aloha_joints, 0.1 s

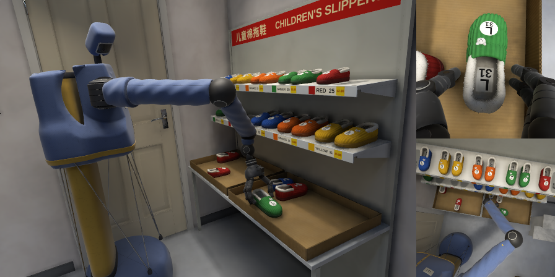R joints 89 37 -127 90 -72 -18 -41, 765 -438 52, 5 -43 -90, -99 -13 1, 101, tips 0 -63 177, 15 61 178, -15 62 178. Torso joints 668. Base. Camera 172 -1548 729, 27 93 -26, 95 -31 -9
[1.557, 0.638, -2.221, 1.567, -1.255, -0.315, -0.713, 0.67, 0.000, -0.063, 0.177, 0.015, 0.061, 0.178, -0.015, 0.062, 0.178, 0.668, 0.000, 0.000, 0.000]

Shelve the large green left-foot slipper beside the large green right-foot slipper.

[1.568, 0.738, -2.179, 1.570, -1.161, -0.226, -0.844, 0.67, 0.000, -0.064, 0.176, 0.015, 0.061, 0.178, -0.015, 0.062, 0.178, 0.668, 0.000, 0.000, 0.000]
